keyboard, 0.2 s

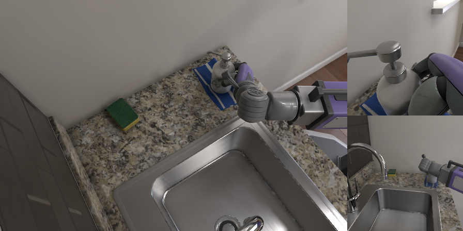R 133 726 494, -53 71 47, 67 0 74, 63, tips 14 7 123, 21 84 123, 3 85 123, -13 81 119, -28 79 107. Camera 1709, -3 90 43, 100 4 0

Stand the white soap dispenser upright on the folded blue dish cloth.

> d1 f2 e1 x15
